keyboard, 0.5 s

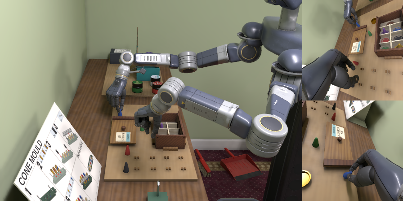R -119 695 1390, 8 100 -4, -46 0 -89, 0, tips 15 36 124, 16 57 126, 7 44 70, -10 40 62, -21 40 56. L 19 608 1035, 0 100 0, 61 0 -79, 7, tips 15 -31 124, 16 -62 125, 6 -44 74, -10 -40 66, -21 -39 60. Base. Camera 755, 2 42 91, 100 -4 0

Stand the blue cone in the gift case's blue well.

R> r12 middle 0 1 -4 ring 0 2 -3 little -1 0 -1 L> x1
